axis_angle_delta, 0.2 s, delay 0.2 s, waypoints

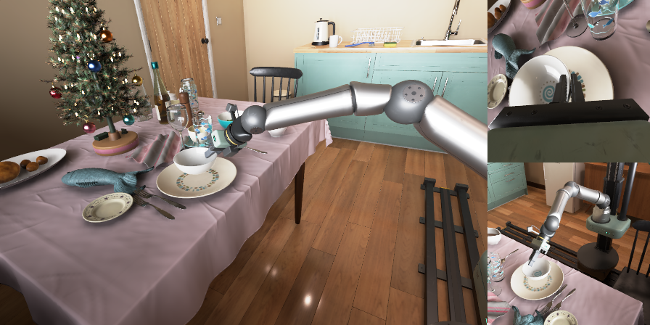R 882 16 74, 78 -2 -62, -30 -89 -35, 7. Base. Camera 376 623 455, 47 -75 -47, -86 -50 -7

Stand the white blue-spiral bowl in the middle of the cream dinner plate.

position: 0.0 -0.3 -0.6; rotation: 0.82 -0.56 -0.04 0.1; gripper: 0.0
base: 0.0 0.0 0.0
